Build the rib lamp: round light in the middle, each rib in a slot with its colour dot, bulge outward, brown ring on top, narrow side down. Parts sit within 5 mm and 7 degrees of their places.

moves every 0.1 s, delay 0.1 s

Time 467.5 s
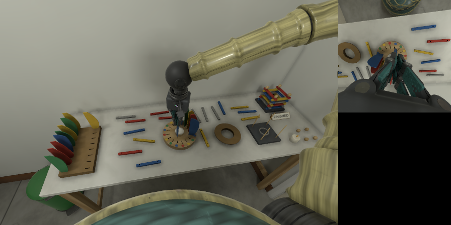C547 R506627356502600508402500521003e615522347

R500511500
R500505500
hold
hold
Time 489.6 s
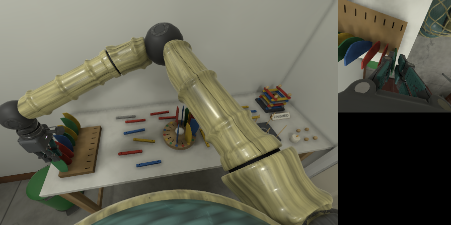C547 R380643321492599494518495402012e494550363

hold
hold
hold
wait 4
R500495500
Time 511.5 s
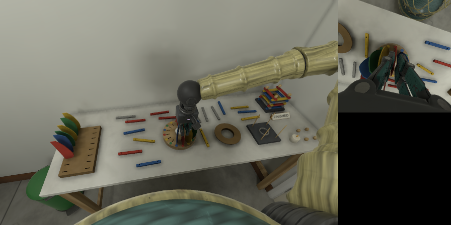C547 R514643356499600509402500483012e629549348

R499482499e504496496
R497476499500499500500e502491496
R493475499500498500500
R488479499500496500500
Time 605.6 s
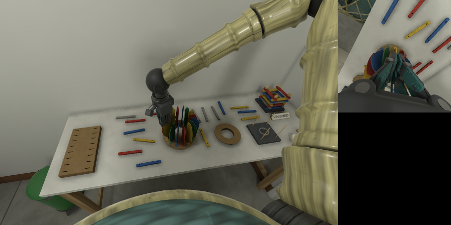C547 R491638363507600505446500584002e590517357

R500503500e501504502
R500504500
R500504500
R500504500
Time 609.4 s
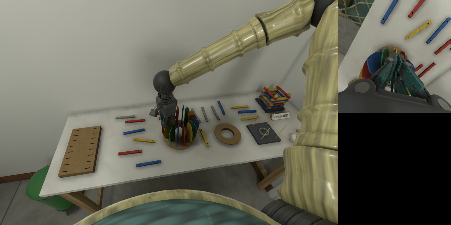C547 R493642365501600501446500584003e596522358

hold
hold
hold
hold
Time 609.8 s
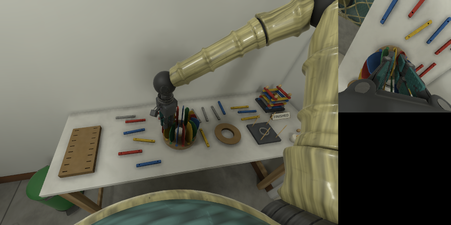C547 R493643365501600500446500584012e596523358

hold
hold
R499496499
R499491499e504498498
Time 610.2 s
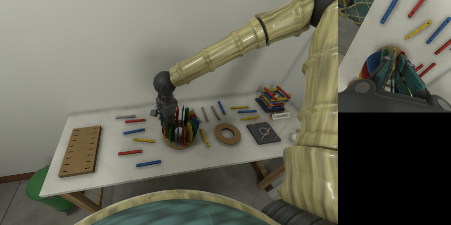C547 R493643365501600500446500584012e596523358

R500482500e507495495
R500476500e508491492
R500475499e507489491
R499478499e505491492
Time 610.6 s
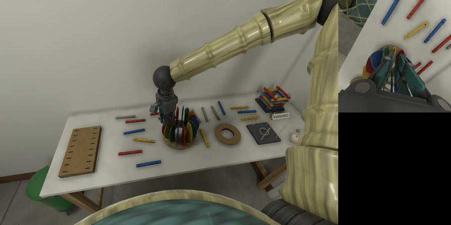C547 R493635365501600501446500584012e599519354

R499486500
R500494500
hold
hold
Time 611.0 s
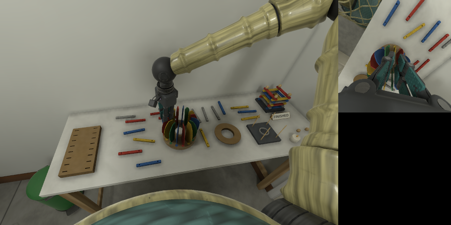C547 R493629365501600501446500584012e600517353

hold
R502500500500499500540
R506500501500497500540
R511500501500495500540
R516500502500493500530
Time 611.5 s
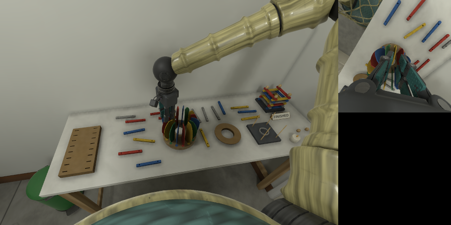C547 R495629365501600501444500583028e601518352

R523499503500490500500e526509491
R529499503500487500500e533513488
R535500504499484500500e538515484
R541500505499481500500e542517479
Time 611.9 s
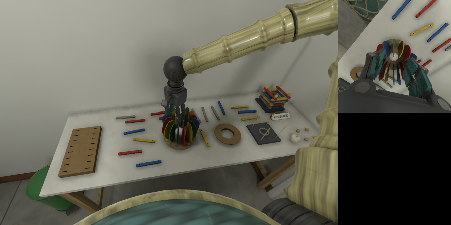C547 R504629367500600501433500574058e612521348

R547500505500478500500e547521474
R552500505500476500500e551524469
R556500507500475499500e552528465
R557501507499474499500e550531462
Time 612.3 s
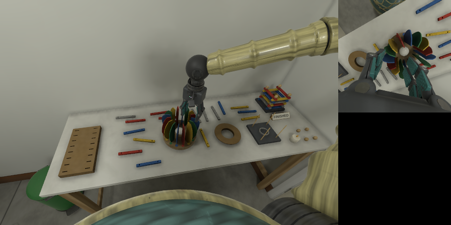C547 R525629369499600501412499548058e634531337

R554506506499475499500e545534463
R549511506500477499500
R543520505500480499500
R537529504500483499500
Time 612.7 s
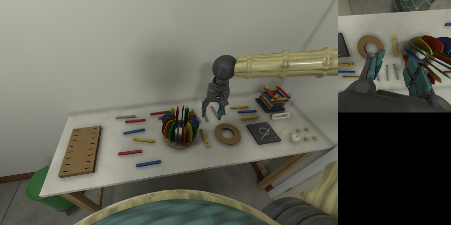C547 R551633373499600500400499509058e657549318

R531539504500486499500
R526547503500488499500
R519548502500491499500e506518497
R513546501500494499500e501514503
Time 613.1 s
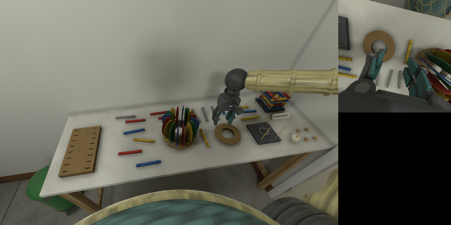C547 R563648375499600500401499490058e661557313

R507539500
R502530500501499500500
R500519500501499500500
R500511499
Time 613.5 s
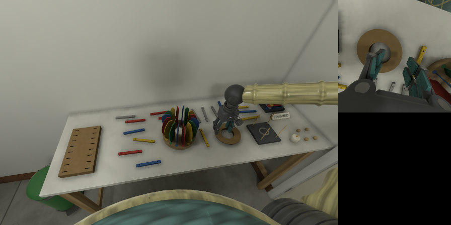C547 R567666375500600500401500484058e660561316

R500505500
hold
hold
hold
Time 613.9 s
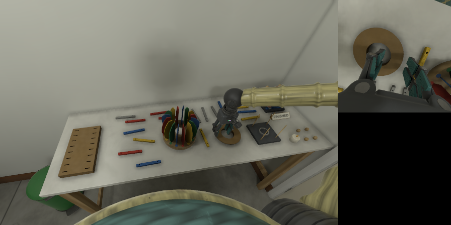C547 R567669375500600500401500483058e660561317

hold
R498500501
R498502502
R498506502
R499510501
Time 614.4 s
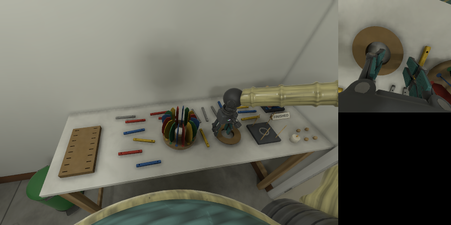C547 R566670376500600500401500484058e659560318

R500513501
R500514500
R499511500
R499507500
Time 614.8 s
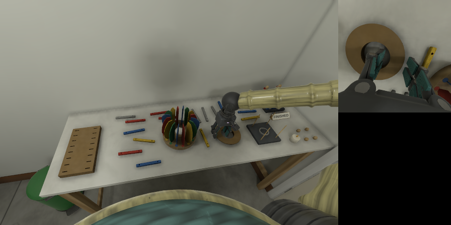C547 R566676376500600500401500484058e657560321

hold
R500500499
hold
hold
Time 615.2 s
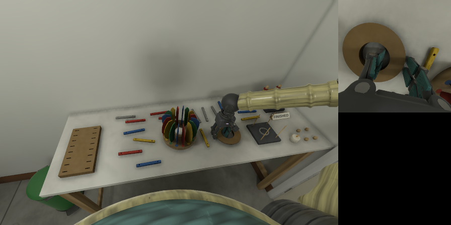C547 R566677376500600500401500484058e656560322

R499499500500500500478
hold
hold
hold
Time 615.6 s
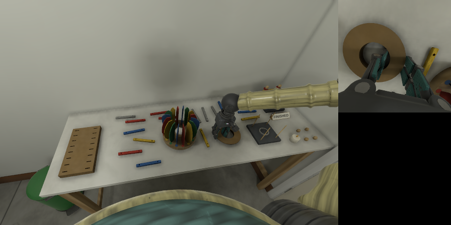C547 R566677376500600500401500484045e657560322

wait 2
R500496500
R499490500
R499482500e504501493
R499473500e507500489
